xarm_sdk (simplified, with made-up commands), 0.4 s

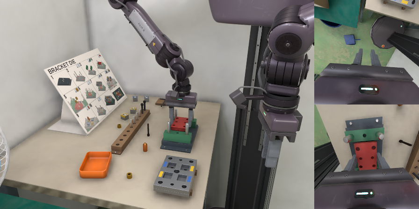R 76 -241 65, -1 1 -100, 37 -93 -1, 58. L 299 139 186, 1 0 -100, -86 -50 0, 24. Camera 841 251 531, -72 -57 -39, -62 79 -1
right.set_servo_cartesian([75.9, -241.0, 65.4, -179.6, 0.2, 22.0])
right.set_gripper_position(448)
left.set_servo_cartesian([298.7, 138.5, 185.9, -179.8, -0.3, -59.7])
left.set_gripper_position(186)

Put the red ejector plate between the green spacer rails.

right.set_servo_cartesian([76.0, -241.1, 49.8, -179.6, 0.2, 22.0])
right.set_gripper_position(370)
left.set_servo_cartesian([298.7, 138.8, 185.9, -179.8, -0.3, -59.7])
